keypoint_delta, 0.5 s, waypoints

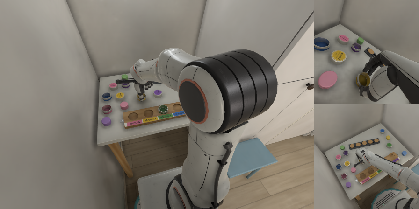R -98 581 601, 0 100 -1, -12 1 99, 48, tips 21 33 176, 34 102 178, 9 102 178, -14 58 84, -31 58 76. Camera 621, 0 75 67, 100 0 0

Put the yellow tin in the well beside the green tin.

R536480408502500516498500485t501509499i499495499m500497499r500502496l500501496
